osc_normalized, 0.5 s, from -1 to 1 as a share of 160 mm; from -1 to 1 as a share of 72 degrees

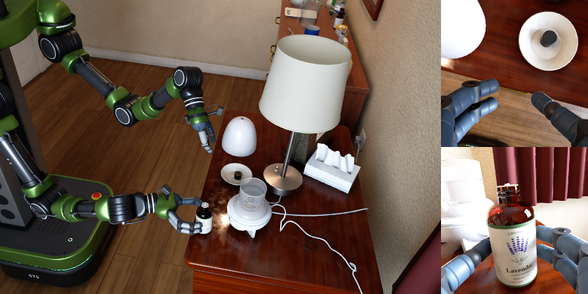R 760 -332 787, 97 -25 -2, -25 -97 0, 44, tips 0 -32 145, 12 29 146, -12 30 146. L 729 -53 842, 36 5 -93, 17 -98 2, 36, tips 0 27 145, 12 -26 146, -12 -26 147. Camera 865 -999 1596, -8 78 -62, 98 16 7

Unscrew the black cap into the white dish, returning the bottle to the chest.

[-0.100, 0.027, 0.014, 0.000, 0.000, 0.000, -0.33, 0.000, -0.121, 0.001, 0.000, 0.127, 0.001, 0.000, 0.129, 0.001, 0.000, 0.000, 0.000, 0.000, 0.000, 0.000, 0.42, 0.000, 0.000, 0.000, 0.000, 0.000, 0.000, 0.000, 0.000, 0.000]
